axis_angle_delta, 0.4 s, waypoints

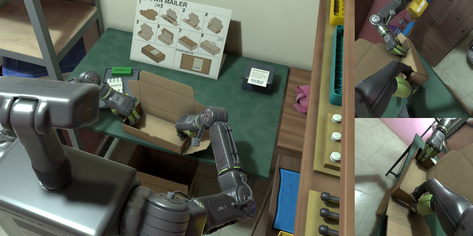R 530 -111 853, 14 -1 -99, 17 99 1, 0, tips 14 38 124, 23 49 124, 7 53 125, -10 41 60, -21 40 55. L 524 124 863, 19 -12 -97, 7 99 -11, 6, tips 15 -40 122, 23 -61 124, 6 -62 123, -10 -43 55, -22 -42 51. Base. Camera -257 -344 1889, 63 22 -75, 35 -94 2

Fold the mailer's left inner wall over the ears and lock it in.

right position: -0.2 0.0 -1.1; rotation: 0.04 0.97 0.26 0.7; thumb: 0.2 0.3 -0.1; index: 0.0 0.1 0.0; middle: 0.0 -0.1 -0.1; ring: 0.0 0.0 0.0; little: 0.0 0.0 0.0
left position: -0.2 -0.1 -0.8; rotation: -0.85 0.47 -0.22 2.7; gripper: 0.0; thumb: 0.2 -2.4 -1.1; index: -0.1 0.9 -0.3; middle: 0.0 0.9 -0.4; ring: 0.0 0.0 0.1; little: 0.0 0.0 0.0
base: 0.0 0.0 0.0
